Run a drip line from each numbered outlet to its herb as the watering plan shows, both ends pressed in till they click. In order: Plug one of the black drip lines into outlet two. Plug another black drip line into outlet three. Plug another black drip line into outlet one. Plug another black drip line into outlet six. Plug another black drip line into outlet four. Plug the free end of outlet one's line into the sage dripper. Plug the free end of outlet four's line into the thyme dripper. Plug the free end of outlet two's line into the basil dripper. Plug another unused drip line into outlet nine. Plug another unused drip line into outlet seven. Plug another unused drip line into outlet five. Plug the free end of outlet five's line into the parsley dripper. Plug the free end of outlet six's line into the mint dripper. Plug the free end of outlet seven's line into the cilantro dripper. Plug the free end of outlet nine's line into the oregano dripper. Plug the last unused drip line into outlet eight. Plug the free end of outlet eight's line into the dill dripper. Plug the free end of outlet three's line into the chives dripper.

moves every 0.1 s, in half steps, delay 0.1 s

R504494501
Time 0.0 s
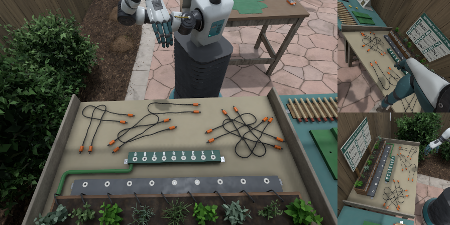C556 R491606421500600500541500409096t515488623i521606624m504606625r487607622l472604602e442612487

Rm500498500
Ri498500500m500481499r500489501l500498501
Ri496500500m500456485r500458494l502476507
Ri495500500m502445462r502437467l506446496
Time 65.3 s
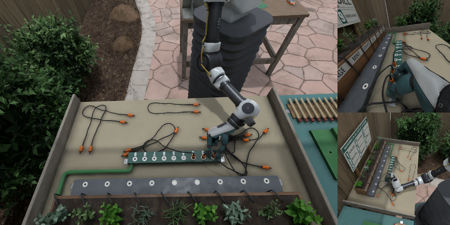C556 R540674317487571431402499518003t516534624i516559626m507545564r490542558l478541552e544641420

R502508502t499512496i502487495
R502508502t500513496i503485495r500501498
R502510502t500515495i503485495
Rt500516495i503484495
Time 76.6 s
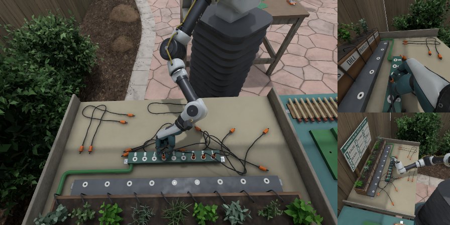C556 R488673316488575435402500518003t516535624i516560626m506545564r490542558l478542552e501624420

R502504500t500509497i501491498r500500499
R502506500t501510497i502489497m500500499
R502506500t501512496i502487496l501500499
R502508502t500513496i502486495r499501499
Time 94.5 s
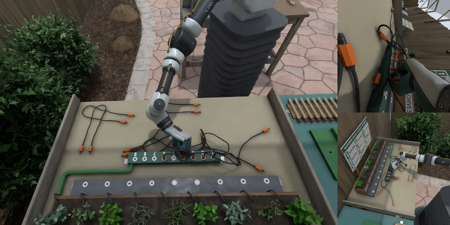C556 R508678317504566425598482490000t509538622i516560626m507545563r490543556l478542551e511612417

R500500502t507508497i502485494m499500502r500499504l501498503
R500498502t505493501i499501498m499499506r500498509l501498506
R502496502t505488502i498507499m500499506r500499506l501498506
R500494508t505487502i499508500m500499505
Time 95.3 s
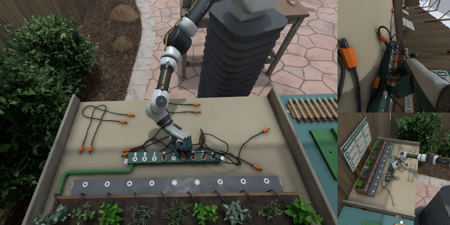C556 R508677319503566425598484489018t516524624i515568625m506544570r490541565l478539559e505612424

R502438560t501500500m500500502r500499501
R515422546508502493500i500500501m500500502
R532420523517504485500t500502499i500498500
R548432504525508479500t499503500i500497500
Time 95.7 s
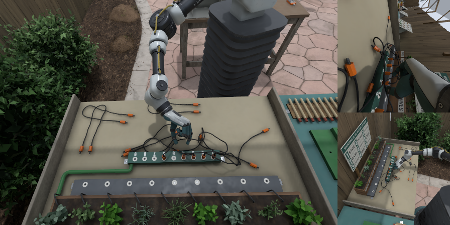C556 R508667329503568426598483488021t516522625i514571625m507544573r490540566l478539559e490599436

R557454492528512473500t499503500m500500501
R558470486528516473500i500498500
R559476484529516471500t499502500
R559482484528518473500
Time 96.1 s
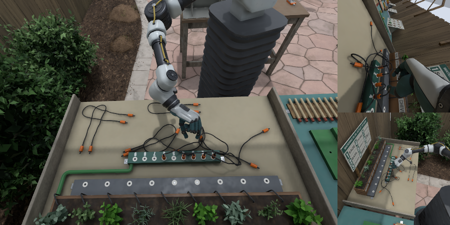C556 R518657329510579440593470476016t516525625i515569626m507544574r490540566l478539560e488592435

R561484484526520473500
R561486482524522472500
R561488482524524472500
R559490480524524474500
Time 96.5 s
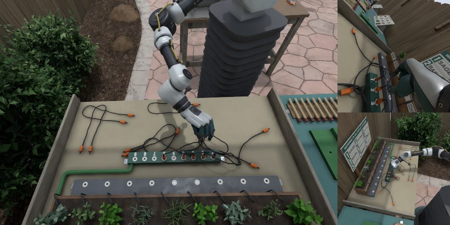C556 R530655326519587453582460458015t515526625i515568626m507544574r490540566l478539560e492601433

R560492478524526474500
R562494478524530472500
R562498476524532472500
R562504476524534472500
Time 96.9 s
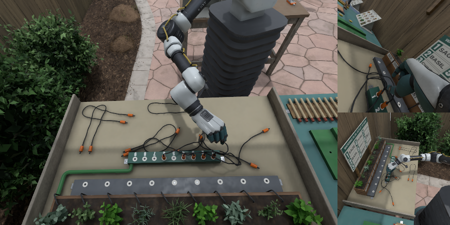C556 R542654322527589465565456438015t515526625i515568626m507544574r490540566l478539560e500613432

R565510475524538472500
R565518473526542473500
R565522471526544473500
R565528471526546473500
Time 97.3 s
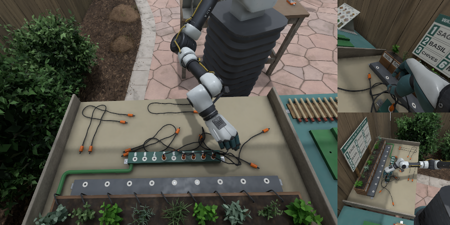C556 R555656318537589473538459417015t515526625i515568626m507544574r490540566l478539560e516626430

R563530473524548474500
R560532476523550476500
R560534478525550477500
R559538480525550479500
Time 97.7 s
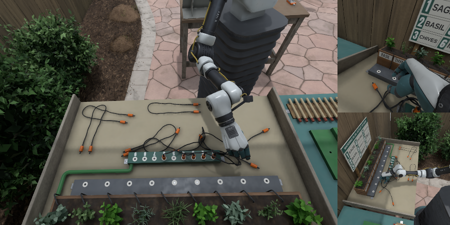C556 R568662312545586475501472404015t515526625i515568626m507544574r490540566l478539560e537635427

R558538480525550479500
R552536485523546480500
R546532487520542484500
R534536493515532489500
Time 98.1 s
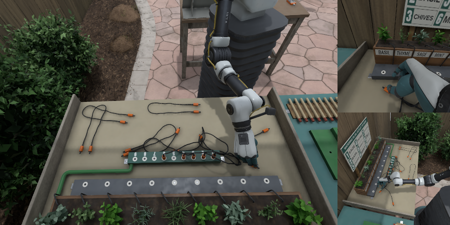C556 R580670307550583474466491406015t515526625i515568626m507544574r490540566l478539560e556637423

R526538495510524492500
R513536499
R504526501
R499516504
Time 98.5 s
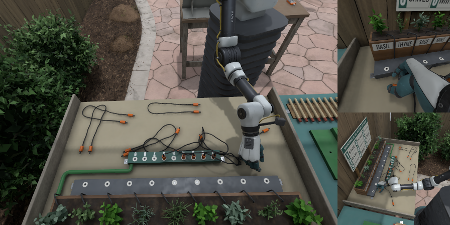C556 R585678306550582472450501413015t515526625i515568626m507544574r490540566l478539560e565636421

hold
hold
hold
hold
hold
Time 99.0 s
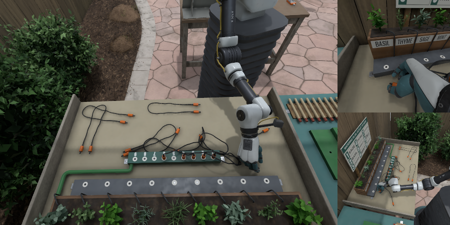C556 R585680306550582472450501413015t515526625i515568626m507544574r490540566l478539560e565636421

R500496502
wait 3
R496498507
R490498510500498500500
R483500515500494500500
R480500516500492500500
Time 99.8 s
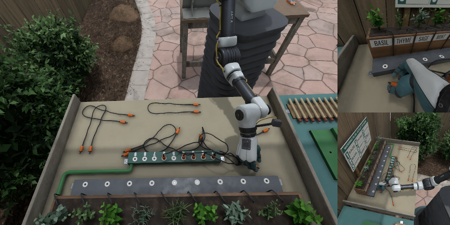C556 R584681307550582473451501413015t515526625i515568626m507544574r490540566l478539560e564636422

R485506513
R492512509500496500500
R497516503
R499518504t500505500i500494500
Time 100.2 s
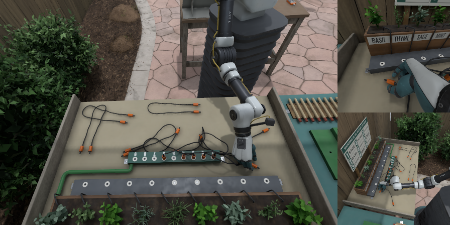C556 R581683309551582475455501411015t515526625i515568626m507544574r490540566l478539560e560637423

R502514502
R502508502t500505500i501494500
Rt500505500i501494500
Rt500505500i501494500
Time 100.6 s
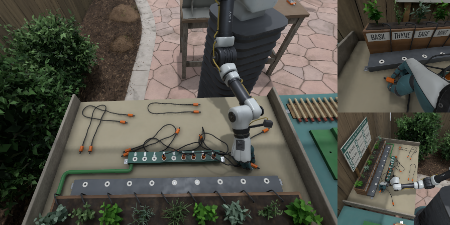C556 R581686309551582475455501411007t515530625i515562626m507544574r490540566l478539560e560637423

Rt500506500i501494500
Rt499503499i500497499
Rt500509497i501491497m500500499r500500499l501500499
Rt500513496i502488496m500500497r500500497l501500497
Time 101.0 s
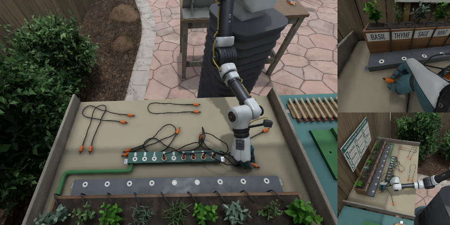C556 R581686309551582475455501411004t516532625i516558626m507544574r490540566l478539559e560637423

hold
Rm500500497r500500497
Rm500500497r500500497l501500498
R502494502t500516495i502485495m500500497l500500498
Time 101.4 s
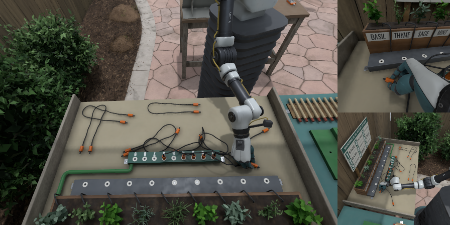C556 R581686309551582475455501411003t516533625i516558626m507544571r490540563l479540557e560637423

R502480502t500518494i502483493m500500497r500500497l500500498
R500464502498498502500t500516495i502485494m500500497r500501497l500500498
R500450502497494505500t501511497i502489497m500500497l500501498
R496450501493486513500t501510498i502491498m500500497r500501498l500501498
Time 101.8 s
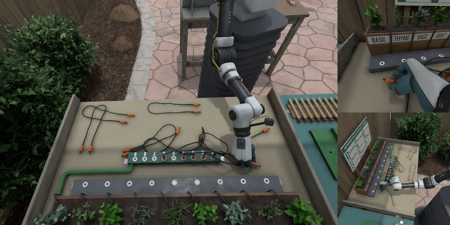C556 R580682309551582475455500411002t515533625i516557626m507544567r490540559l479540554e560637424

R492456500490476520500r500501499
R486464497488470528500r500501499l500501499
R483468494485466532500t501510497r500502499
R479468492483464533500
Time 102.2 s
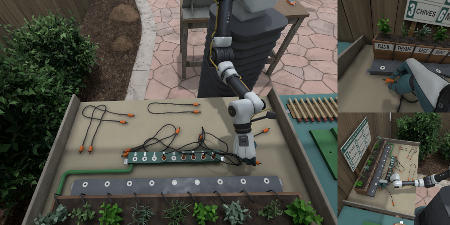C556 R578674308542588476472488405003t515533625i517558627m507544565r490541558l478541552e557637424

R477472491483464533500
R476472489483464533500
R474474488483464533500
R474476488480466535500
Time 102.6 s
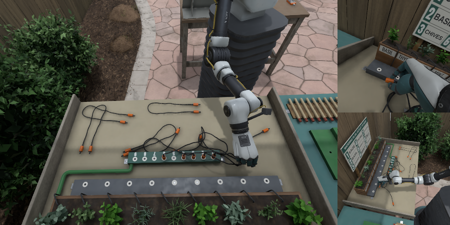C556 R572669306527593474501473404003t515533625i517558627m507544565r490543557l478541552e552636422

R474478488480466535500
R474478488480466535500
R471476490480464537500
R471478490480466537500
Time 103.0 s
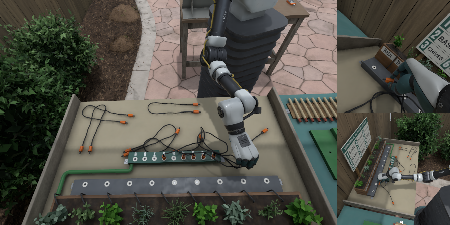C556 R566666302512593466531464412003t515533625i517558627m507544565r490543557l478541552e547634419

R473480490480466537500
R473480490480466535500
R471482490480466535500
R471482490480468537500
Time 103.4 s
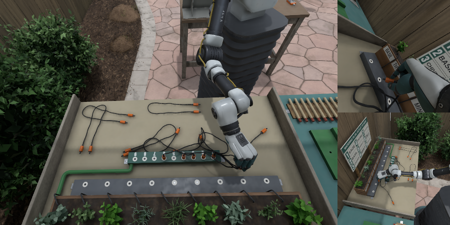C556 R560662299498589454559464428003t515533625i517558627m507544565r490543557l478541552e542631418

R471482492480468537500
R473482492480468537500
R471482492478468536500
R471484492478468536500
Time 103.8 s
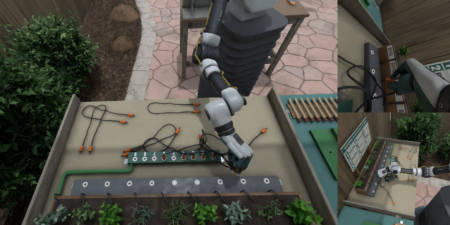C556 R554659296488580441581473448003t516533625i517558627m507544565r490543557l478541552e537628416

R469486491478468538500
R471490492478468536500
R471496494478468536500
R476510497481474531500t500511497i501489496
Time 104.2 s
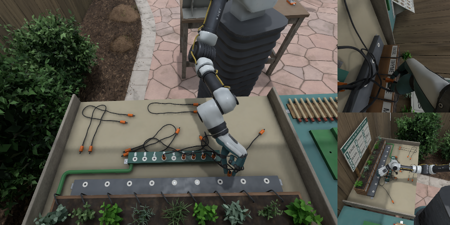C556 R548657294485566426595489471003t516533625i517558627m507544565r490543557l478541552e533626415

R484532499487482522500t500513496i501487495
R494548501494490511500t500514496i502486495m500501499
R500552502t500516495i502484494m500501498r500500499l500500499
R502542502t500517495i503483494
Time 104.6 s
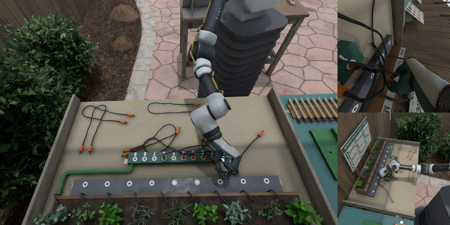C556 R544664292485558420598500482003t516533625i516558626m507545564r490543557l478541552e532624413

R502532502t500516495i502485495
R501516504t500511497i502489497
R501504504500500502500t500510497i502490497
Rm500499501r499500501l501500501
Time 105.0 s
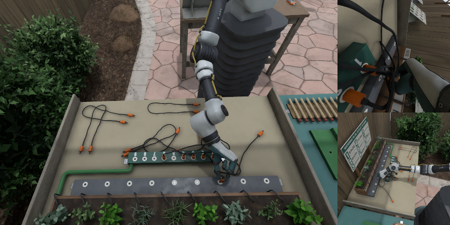C556 R544671292485558420598500482003t516534625i516558627m507545563r490542556l478541551e534624412

hold
hold
hold
hold
R502498502506500499500
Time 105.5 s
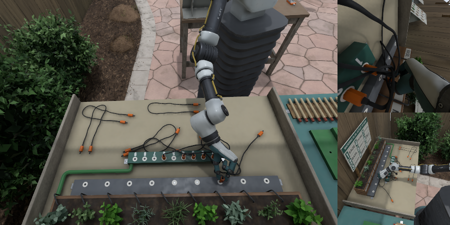C556 R544671292485557419598501482003t516533625i516558627m507544564r489542557l478541552e534624412

R502498500511500498500
R502498500515500499500
R500500500515500499500
R500500500
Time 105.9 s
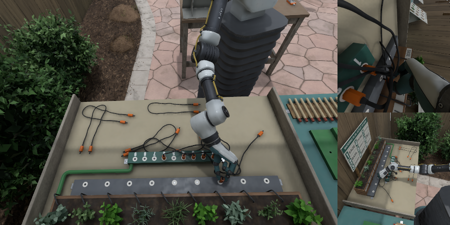C556 R544671292485562423598501482003t516533625i516558627m507544564r489542557l478541552e536622410

R502502502
R501504504
R501504504500500500500
hold
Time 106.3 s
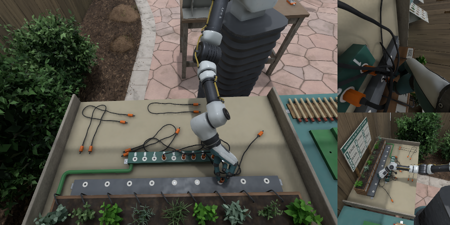C556 R544673292486565426598501482003t516533625i516558627m507544564r489542557l478541552e537621408

R501500504
R502500502
R502502502
R502502502t501512497i502488496
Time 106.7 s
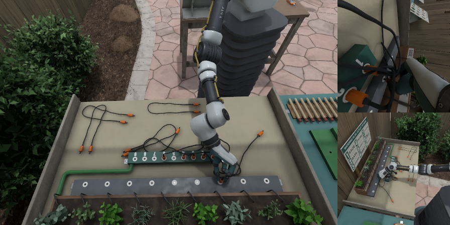C556 R544673292486565426598501482003t515533625i516558627m507544564r489542557l478541552e537621407

R501502504t501514496i502486495
R501504504t501515496i502485495m500501499r500501499l500500499
R501508504t501517495i502484494
R501508504t502518494i503482493
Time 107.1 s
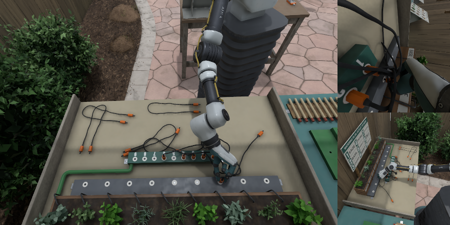C556 R544674292486565426598501482002t514533625i516557626m507544564r489543557l478541552e538621407

R499508504t503519494
R500506502i503481493
R500508502
hold
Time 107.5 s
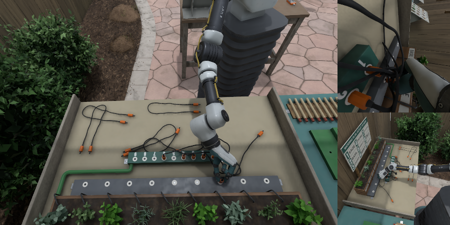C556 R544675292486565425598501482002t514534625i516557626m507545563r490543556l478541551e538620406

hold
R499508506t503522492i504478491
R499510506t505530487i506470485
R496514507t505531487i506469485
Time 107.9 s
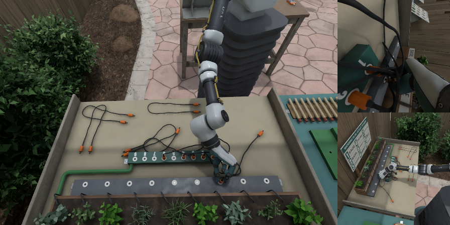C556 R544675292486565425598501482002t513534625i516557626m507545563r490543556l478541551e538620406

R494516509t505531487
R492518509
R492520509
R492522509
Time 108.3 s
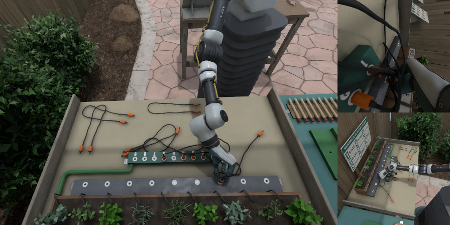C556 R544675292486565425598500482001t512535625i516558627m507545563r490543556l478541551e538620406

R490522508
hold
hold
hold
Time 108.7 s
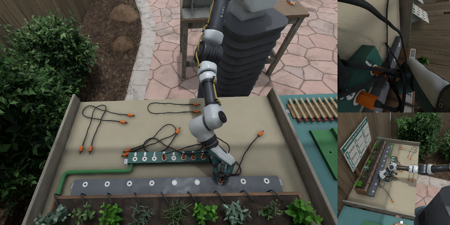C556 R544677293487565425598500482001t512536624i516558627m507545563r490543556l478541551e538620406

R495508503t506527489i506470486m500500501
R497502503t505512495i503485494m500500503r500498503l500499501
R500498502t503496499i500503498m500497507r501496505l501498506
R502496502t503490500i500509499m499499509r500498505l501498505
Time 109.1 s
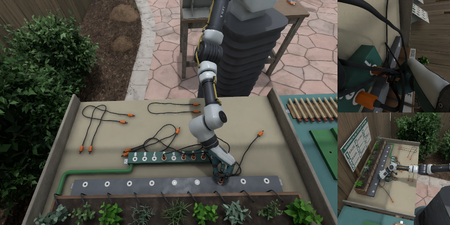C556 R544677293486565425598500482002t512535624i516559627m507545565r490542558l478541552e538620406

R502494509t503489501i499509499m499499507
R504490519t502489501i499508500m500500505r500500502l500500502
R505484532t502491500i499503500m500500502r500500502
R505478542r500500502l500500502
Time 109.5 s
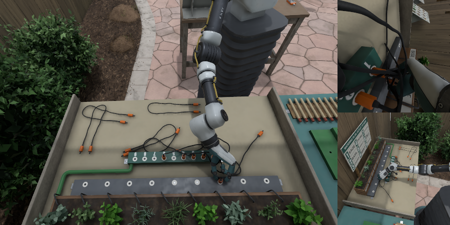C556 R544676294486566426598501482014t514527624i515569625m506543574r490540562l478539557e537622408

R507460553i500499500r500500502
R511442562500500498500t503495501r500500502l501500502
R526420563508502491500r500500502
R544414554520506482500
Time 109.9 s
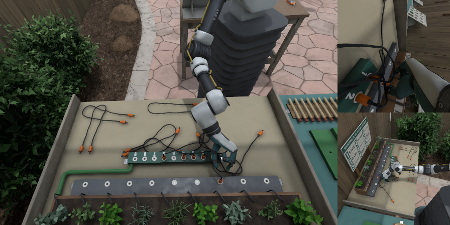C556 R546668304486566426598501482018t516523624i515568625m506543574r490540565l479539559e529628420

R557434547534510475500t501500500
R567466543541514470500t499504500
R569492539546516467500t498504500
R569506539548518467500
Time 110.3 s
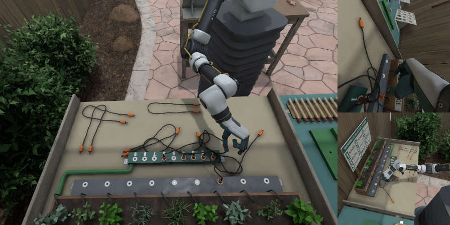C556 R557658314494583445596489473017t516523624i515568625m506543574r490540566l479539560e525628424

R567514541549518470500t499502500
R567516543549520470500
R565518542549520472500
R565520542549520474500
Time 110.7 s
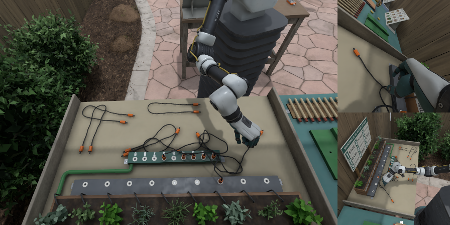C556 R571662324508597476588481455015t515526625i515568625m506543574r490540566l479539560e532631422

R567522543549520474500
R567524543551520474500
R565526542550520476500
R565526542550520476500
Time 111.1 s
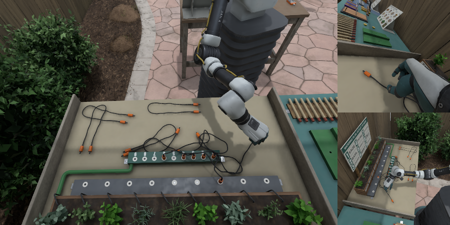C556 R584667333525597507577485438015t515526625i515568625m506543574r490540566l479539560e540633421

R559526539547520479500
R552526536543518482500
R539530527532514486500
R530536523522508490500
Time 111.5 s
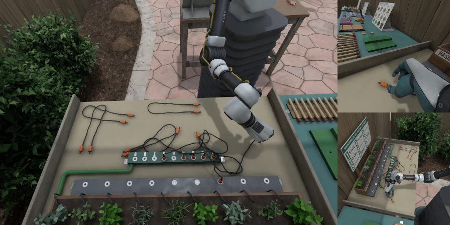C556 R596673341540586533567497425015t515526625i515568625m506543574r490540566l479539560e547635421

R514534513511504496500
R505526505
R500514502
hold
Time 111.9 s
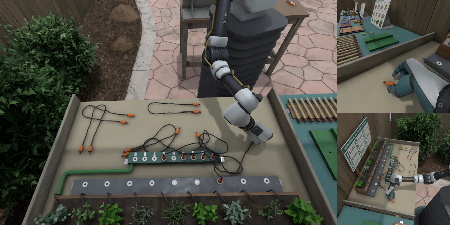C556 R599680343543582538565501424015t515526625i515568625m506543574r490540566l479539560e550636422

R502498502
hold
hold
R502504502500498500500
R503514505500496500500
